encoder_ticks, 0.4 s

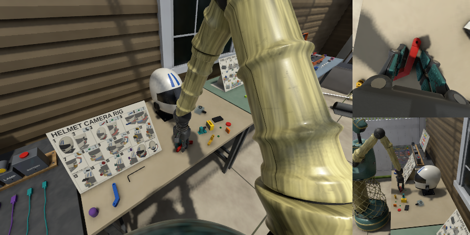R joints 136 3 7 121 -27 -17 83, 620 -182 839, 1 -1 -100, 80 59 0, 37. Torso joints 625. Base. Head -15 40. Camera 132 -22 1483, 74 -20 -64, -26 -97 0
3593,2079,2127,3421,1742,1859,2987,37,625,0,0,2048,1880,2504

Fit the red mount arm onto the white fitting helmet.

3597,2080,2128,3423,1743,1856,2985,0,625,0,0,2048,1880,2504
